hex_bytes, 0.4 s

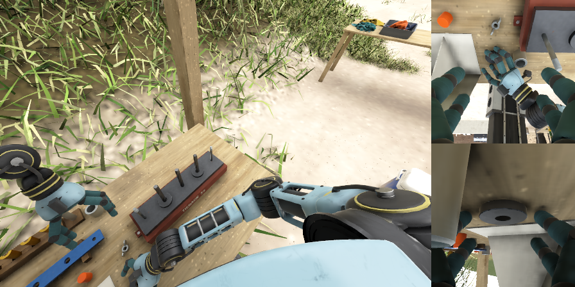R -251 649 -28, -60 71 -37, 53 0 -85, 69, tips 19 -43 131, 19 43 131, -19 43 131, -19 -43 131. L -326 456 102, 33 90 -30, 68 0 73, 86, tips 19 51 131, 19 -51 131, -19 -50 131, -19 50 131. Base. Camera 675, 0 77 64, 100 0 0

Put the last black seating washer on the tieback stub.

7FD8008048008008005F88008008008008008008008008008008008009293838D87E091C7F83BC800800800800800800800800800800800800800800800
